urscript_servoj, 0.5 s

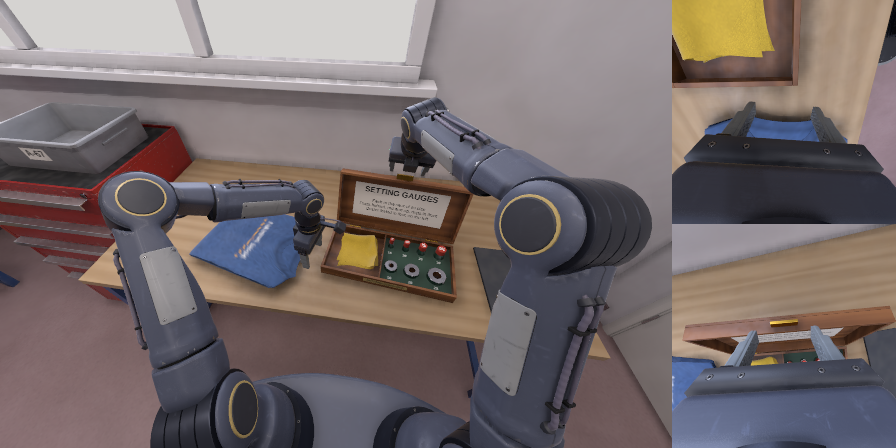R joints -29 40 -14 63 -27 56 32, 664 -108 1075, 52 -7 -85, -13 -99 0, 76. L joints 19 46 43 96 -54 67 -56, 486 146 866, 0 0 -100, -97 23 0, 80. Torso joints 466. Base. Head 8 47. Camera 53 12 1479, 67 9 -73, 14 -99 0
servoj([-0.5018, 0.6955, -0.2485, 1.0953, -0.4631, 0.9814, 0.5590]) # right
rq_move(79) # right
servoj([0.3312, 0.7976, 0.7522, 1.6818, -0.9508, 1.1724, -0.9725]) # left
rq_move(69) # left
set_torso([0.466])
set_base([0.000, 0.000, 0.0000])
set_head([0.1399, 0.8193])

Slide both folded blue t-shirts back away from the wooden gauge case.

servoj([-0.5022, 0.6954, -0.2488, 1.0969, -0.4643, 0.9766, 0.5598]) # right
servoj([0.3311, 0.8327, 0.7223, 1.6938, -0.9843, 1.1289, -0.9551]) # left
